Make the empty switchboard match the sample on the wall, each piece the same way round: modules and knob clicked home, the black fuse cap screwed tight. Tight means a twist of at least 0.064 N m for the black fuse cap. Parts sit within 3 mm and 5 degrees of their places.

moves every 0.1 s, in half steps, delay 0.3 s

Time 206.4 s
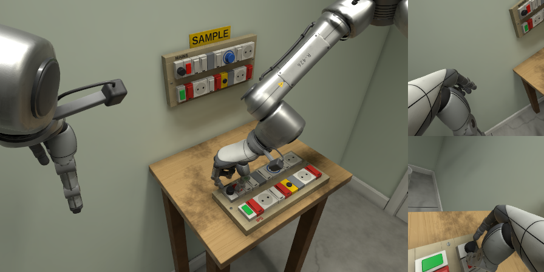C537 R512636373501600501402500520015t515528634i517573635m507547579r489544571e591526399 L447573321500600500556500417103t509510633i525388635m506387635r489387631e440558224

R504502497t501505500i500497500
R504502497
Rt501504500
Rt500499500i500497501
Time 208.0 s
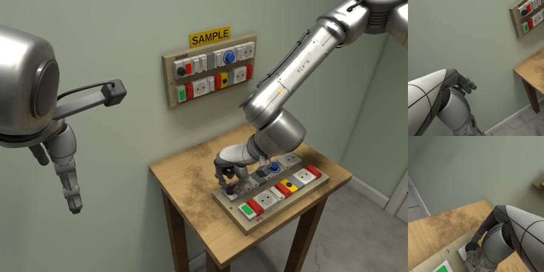C537 R513637373500600499419501558007t516532634i518562635m507547578r489544569e587530399 L447573321500600500556500417103t509510633i525388635m506387635r489387631e440558224

R504500497503524499500t501517495m500500497r500501497
Rt501517495m500500497r500501497
Rt501517495m500500497r500501497
Rt501512497i502490497
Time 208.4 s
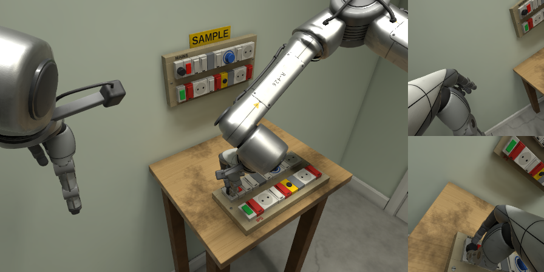C537 R513637373499600500471500596007t515532634i517561635m507547574r489544565e574535393 L446573321500600500556500417103t509510633i525388635m506387635r489387631e440558224

R504498497t500504499i500496499m500500501r500500501
R504496497498494499500t500499500i499500500m500500502
R503496499498466499500i499500500
R503496499500436500500t500499500i500500499
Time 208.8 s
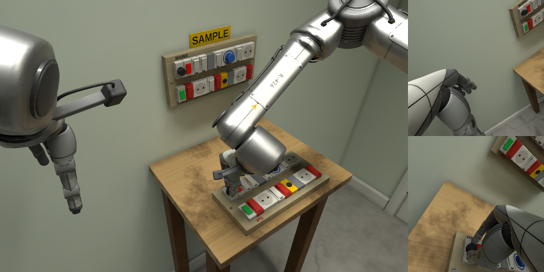C537 R513637373500600500473500596007t515532634i518562635m507547570r489545562e573535393 L446573321500600500556500417103t509510633i525388635m506387635r489387631e440558224

R503496499500412500500t500499500i500500499e559480529
R503496499499398502500t500497500i500502499
R503496499499394502500t499495500i499507500m500500502r500499503e572482530
R503498499499400502500t499497500i499509500r500499505
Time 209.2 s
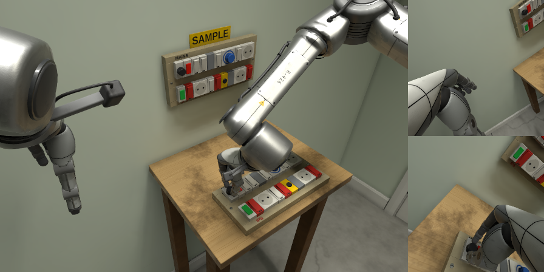C537 R512636373500600500450500587009t515530634i517564636m507547572r489545563e578533395 L446573321500600500556500417103t509510633i525388635m506387635r489387631e440558224

R500496500499438502500t500499500m499501504r500499506
R502496501498478504500t500502500i500502500
Rm500500502r500500503
Rt500502500m500500502
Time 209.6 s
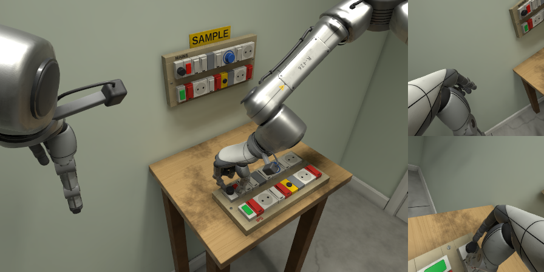C537 R513636373501600501404501529017t515526634i516570635m507547574r489544566e592528400 L447573321500600500556500417103t509510633i525388635m506387635r489387631e440557223

Rt500502500m500499504
R503500499500500500500t501505500i500496500
R503502499
R503502499t501504500i500496500
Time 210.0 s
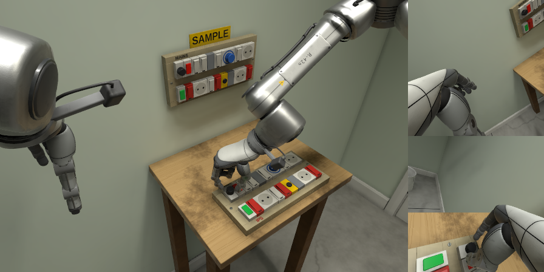C537 R512636373500600500402500520016t515528634i516573635m507548577r489544571e593528401 L446573321500600500556500417103t509510633i525388635m506387635r489387631e440557223

Rt500499500i500496500
Ri500496500
Ri500495500
Ri500495500
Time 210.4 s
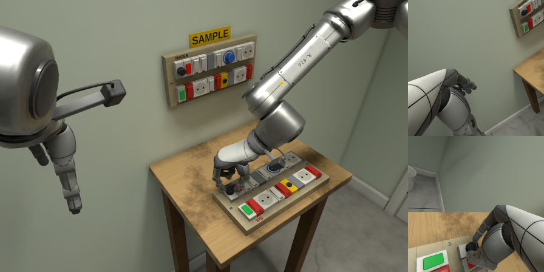C537 R512637373500600500402500520010t515532634i517569635m507547580r489544571e593528401 L446573321500600500556500417103t509510633i525388635m506387635r489387631e440557223

R503498499500504500500i501495500
R503498499500526500500t500504499i500497499
R504500500500550500500t501511498i502492497m500500497r500500498e481524501
R504500500500570500500t501516496i502486494r500500497
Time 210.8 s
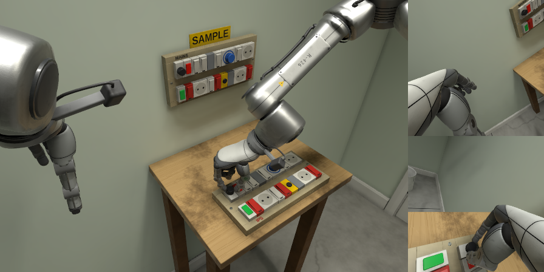C537 R512637373500600500402500520009t515530634i517564636m507547580r489544571e593528401 L446573321500600500556500417103t509510633i525388635m506387635r489387631e440557223

R504500497500580500500t501516496i502486495m500500496r500500497e443516479
R504500497502584501500t501516496i502485495m500500497r500500497
R504498497503584499500t501516495m500500497r500500497
R504500497501584498500t501517495i502486495m500500497r500500497
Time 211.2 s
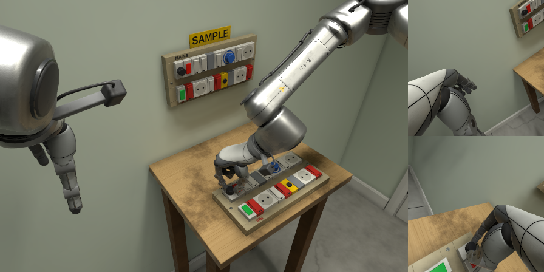C537 R513637373500600499414501551007t516532634i518563635m507547578r489544569e590532401 L447573321500600500556500417103t509510633i525388635m506387635r489387631e440557224

R502500496501578498500t501517495i502487495m500500497r500501497
R504500497501550498500t501517495m500500497r500501497
Rt501517495m500500497r500501497
R505500498501504498500t501517495m500500497r500501497
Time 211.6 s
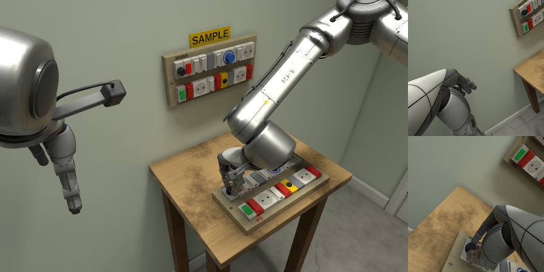C537 R513636373499600499460501592006t515532634i517562635m507547575r489544565e577535395 L446573321500600500556500417103t509510633i525388635m506387635r489387631e440557224

Rt501517495m500500497r500501498
Rt501513497i502490497
Rt500504499i500496499m500500501r500500501
R504498500500496500500t500499500i499500500m500500502r500499501
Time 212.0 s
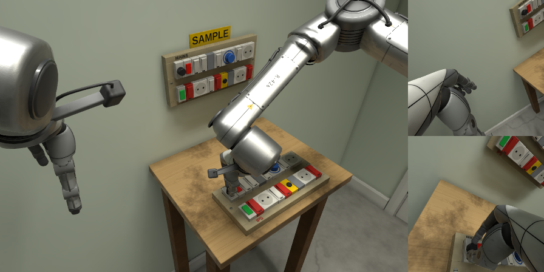C537 R513636373500600500481500598006t516532634i517562635m507548571r489545561e573537393 L446573321500600500556500417103t509510633i525388635m506387635r489387631e440557224

R504496500500474500500
R503496499500450500500t500499500i500501500
R503496499499430502500
R503496499499420502500t500497499i500502499e557482529
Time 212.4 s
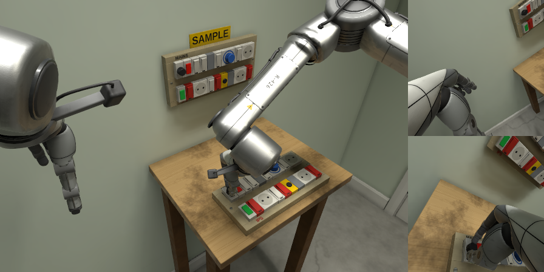C537 R513636373500600500480500598008t515531634i517563636m507548570r489545561e573537393 L446573321500600500556500417103t509510633i525388635m506387635r489387631e440557224

R503498499500416500500t499495500i499508499m500500502r500499503
R501498498500416500500t499496500i499509500r500499506
R503498499499416502500t500499500i499506500m500500502r500499506
R503498499498422504500t500502500m500500502r500500506e543480509
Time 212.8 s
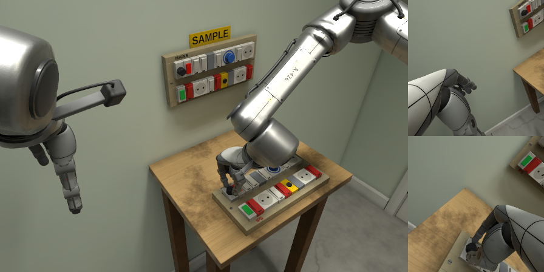C537 R513636373500600500437500578011t515530634i517565635m507548571r489545562e582533398 L447573321500600500556500417103t509510633i525388635m506387635r489387631e440557224

R503498499498450504500m500500502
Rm500500502
R502496501t500501500m499500502r500500501
Rm499500502
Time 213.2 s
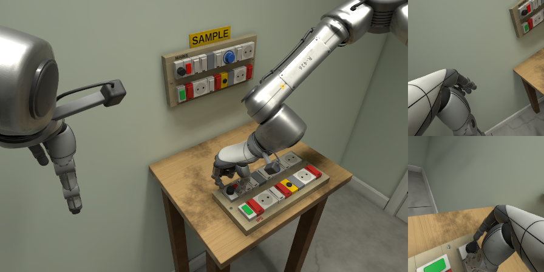C537 R513636373501600501404500527017t515527634i516573635m507548574r489543569e593530401 L447573321500600500556500417103t509510633i525388635m506387635r489387631e440558224

Rt500502500m500500505
R503500499t501505500i500497500
R503502499m500500503
Rt501504500i500497500
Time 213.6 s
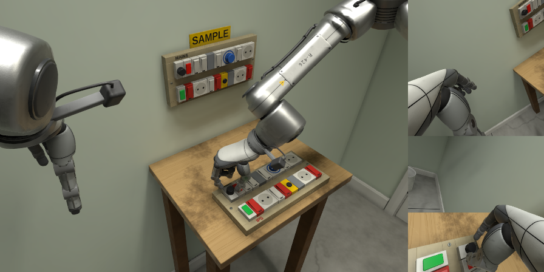C537 R512636373500600500402500520016t515529634i516573635m507547576r489544571e594528401 L446573321500600500556500417103t509510633i525388635m506387635r489387631e440558224

Rt500499500i500497501
Ri500497501
Ri501495500
Ri501493500
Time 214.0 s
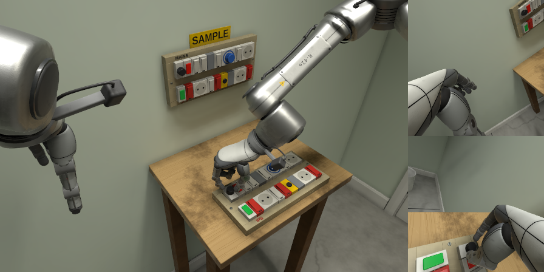C537 R513636373500600500402500520011t515532634i516571635m507547580r489544571e594529401 L447573321500600500556500417103t509510633i525388635m506387635r489387631e440558224

R503500499i501493500
Ri500494500
R503500499500504500500t500504499i500495498
R503500499501528498500t501510498i502490496m500500498r500500498
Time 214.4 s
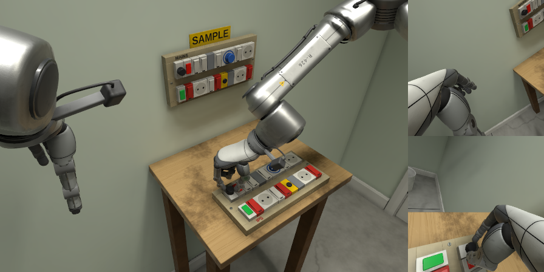C537 R512637373500600500402500520010t515530634i517565636m507547580r489544571e594529401 L446573321500600500556500417103t509510633i525388635m506387635r489387631e440558224

R504500500500558500500t502516496i503485494m500500496r500500497
R504498500500578500500t502517495i503484494r500500497
R504498497500588500500t501517495m500500497r500500497e437520478
R502500496503592499500t502516495m500500497r500500497
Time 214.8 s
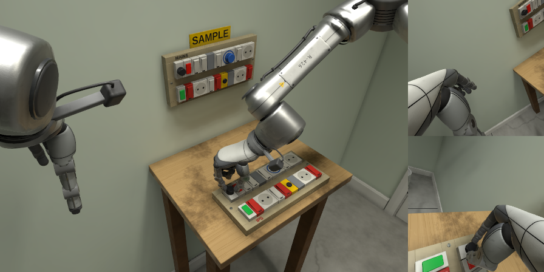C537 R512637373500600500406500534007t515531634i518562636m507547579r489544570e592532402 L446573321500600500556500417103t509510633i525388635m506387635r489387631e440558224

R502500496503594499500t501516495m500500497r500500497
R504500497501596498500t501517495m500500497r500501497
R505500498501596498500t502517495m500500497r500501497
R505500498501594498500t502517495m500500497r500501497
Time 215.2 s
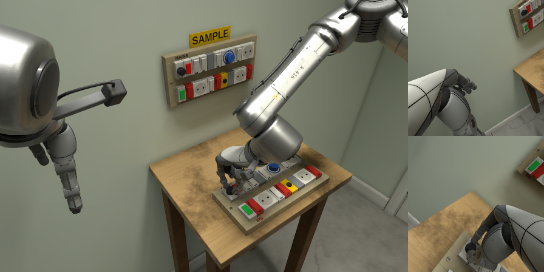C537 R513637373500600499439500579007t515532634i519561635m507547575r489544566e583535398 L447573321500600500556500417103t509510633i525388635m506387635r489387631e440558224

R507500499501594498500t502516496m500500497
R508500498501594498500t502516496m500500497r500501498
R509500496501588498500t502514496m500501498
R510500494499554497500
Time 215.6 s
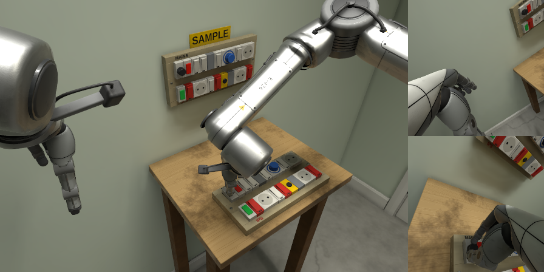C537 R512637373499600499506501600005t516533634i519561635m507547571r489545562e570541392 L446573321500600500556500417103t509510633i525388635m506387635r489387631e440558224

R511500492499520497500
Rt501513496i501488495r500501500
Rt501513496
Rt501510497i501491497
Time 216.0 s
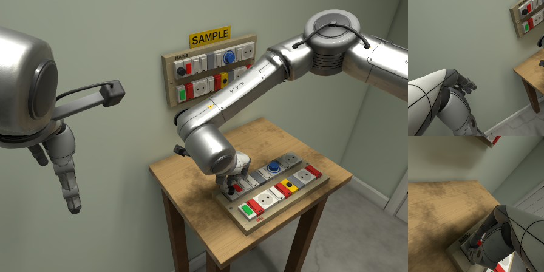C537 R512636374499600500560500580000t516536633i519557634m507548568r489546561e564548389 L446573321500600500556500417103t509510633i525388635m506387635r489387631e440557224

Rt500503499i500497499
R510498494498494499500t500499500i500501500r500499500
R508498493498470499500e503484499
R507498495500442500500i499501500
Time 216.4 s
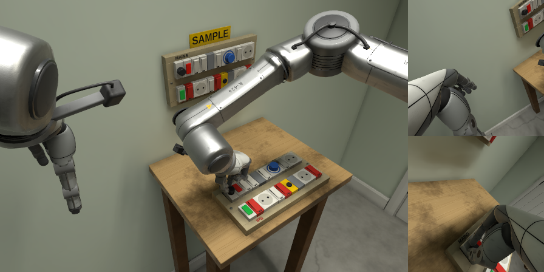C537 R512636374500600501561500579000t516536634i520557634m507548568r489547560e564549389 L446573321500600500556500417103t509510633i525388635m506387635r489387631e440557224

R507498495500422500500t500499500i499501500
R508498498501412498500t500498500i499502500
R507496499500408500500t499494500i498509500m500499503r500499503
R504496500500406500500t499493500i498512500m500499507r500499506
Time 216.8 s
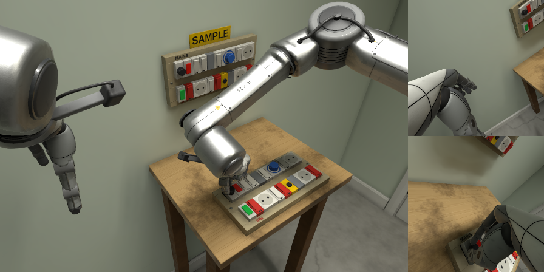C537 R512636373499600500535500594004t516534634i520560635m507548568r489546561e565545389 L446573321500600500556500417103t509510633i525388635m506387635r489387631e440557224

R503498499500404500500t499494500i497512500m500499507r500498507
R501498498500406500500t500498500i498505500m500500504r500499506
R501498498499406502500t500502500m500500502r500499505
R503496499499406502500t501503500m500500502e571482529
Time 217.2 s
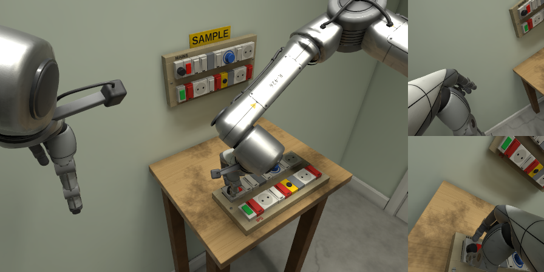C537 R513636373500600500467500595016t515527634i518570635m507547573r489544565e574538394 L447573321500600500556500417103t509510633i525388635m506387635r489387631e440557224

R504498500499404502500m500500502
R503498499499410502500m500500502
R502496501499446502500m500500502
R500496500499480502500m500500502
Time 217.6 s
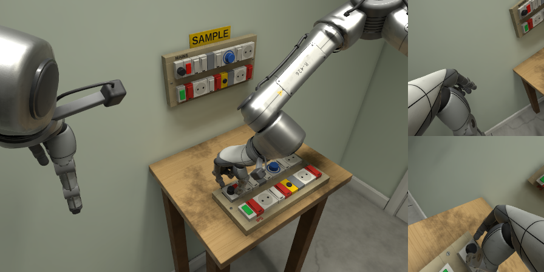C537 R513636373501600501414500551016t515528634i516574635m507547577r489543571e588533401 L447573321500600500556500417103t509510633i525388635m506387635r489387631e440557224

R501496498497496501500m500500502
hold
hold
R504492500
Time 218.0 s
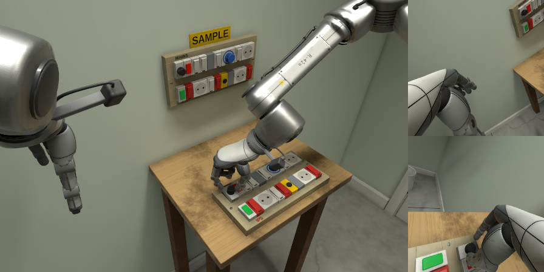C537 R512636373500600501402500519016t515528634i516574635m507547579r489543571e595530402 L446573321500600500556500417103t509510633i525388635m506387635r489387631e440557223

R503482499
R503478499
R505480498
R517486498
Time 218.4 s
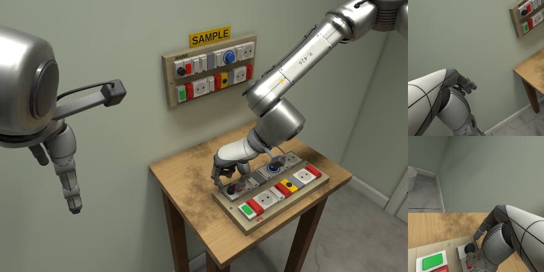C537 R512634373500600500402500519016t515528634i516574635m507546580r489543571e596529402 L446573321500600500556500417103t509510633i525388635m506387635r489387631e440557224

R527492496
R531498496
R531504496
R520508497
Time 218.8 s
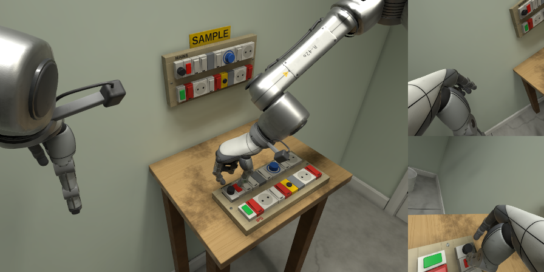C537 R514631373500600500402500520016t515528634i516574635m507546580r489543571e597526402 L446573321500600500556500417103t509510633i525388635m506387635r489387631e440557224

R507510499
R500512500
R499512502
R501514503i500499501
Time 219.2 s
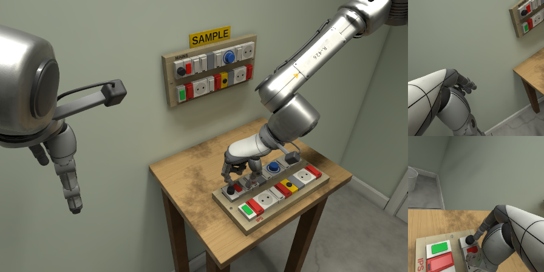C537 R519633372500600500402500519016t515528634i516574635m507546580r489543571e601527403 L447573321500600500556500417103t509510633i525388635m506387635r489387631e440558224

R502518501
R505518498
R505518498
hold
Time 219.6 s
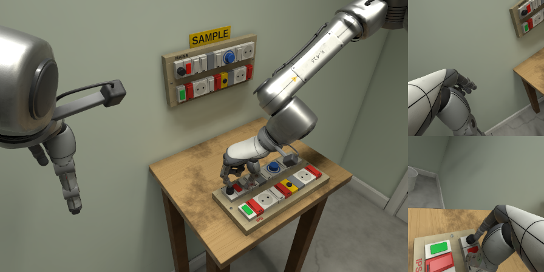C537 R518634373499600500402499519016t515528634i516573635m507547580r489543571e601529404 L447573321500600500556500417103t509510633i525388635m506387635r489387631e440557224

hold
R507504499t500498500i501504501
R508484498t499494500i500508501e495476488
R510448490t498491500i500512500e507448479
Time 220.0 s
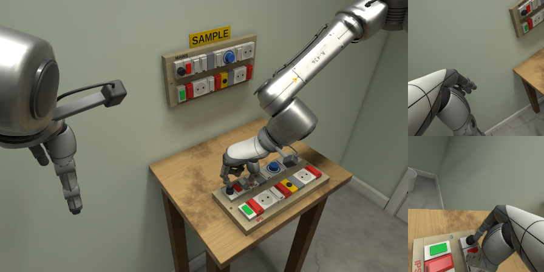C537 R518634373498600500402498519015t515528634i516572635m507547580r489543571e601530405 L447573321500600500556500417103t509510633i525388635m506387635r489387631e440558224

R516410479t498490500i500512500e523422469
R526402464i500507500e532420465
R534410454i500502500e534430466
R530432462
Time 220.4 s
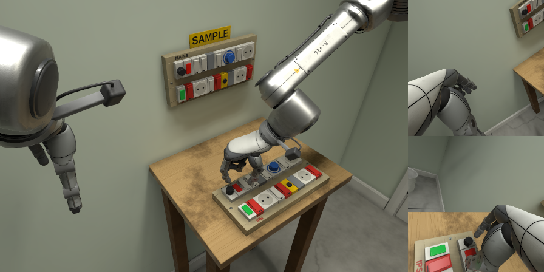C537 R519627372500600500402500519027t514521634i516582636m507547580r489543571e602525403 L446573321500600500556500417103t509510633i525388635m506387635r489387631e440558224

R520454472t500499500
R510478485
R506492494
hold
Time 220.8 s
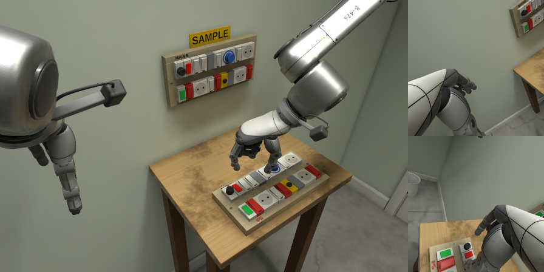C537 R525610364500600500402500520034t513516634i516586636m507547580r489543571e610510396 L447573321500600500556500417103t509510633i525388635m506387635r489387631e440558224

hold
hold
hold
hold
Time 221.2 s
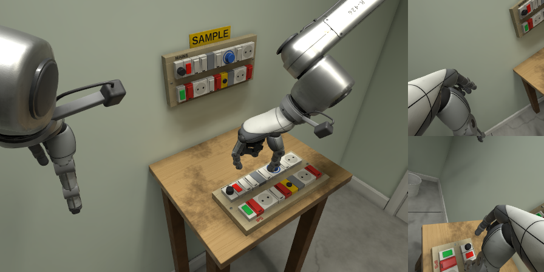C537 R525608362500600500402500519035t513515634i516586636m507547580r489543571e611508395 L446573321500600500556500417103t509510633i525388635m506387635r489387631e440558224

hold
hold
hold
hold
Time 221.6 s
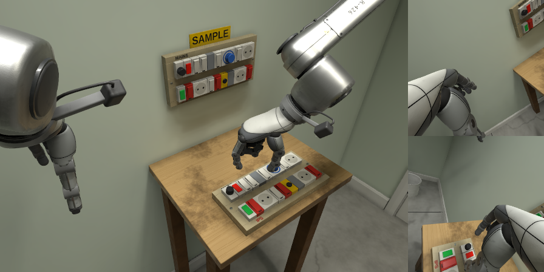C537 R525608362500600500402500519035t513515634i516586636m507547580r489543571e611508395 L446573321500600500556500417103t509510633i525388635m506387635r489387631e440558224

hold
hold
hold
hold
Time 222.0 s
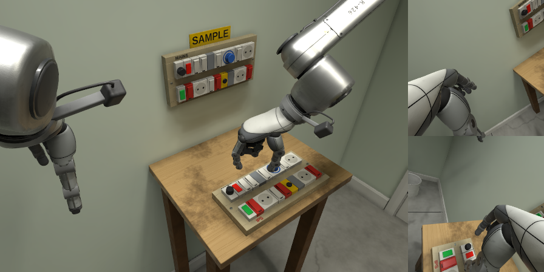C537 R525608362500600500402500519035t513515634i516586636m507547580r489543571e611508395 L446573321500600500556500417103t509510633i525388635m506387635r489387631e440558224

done
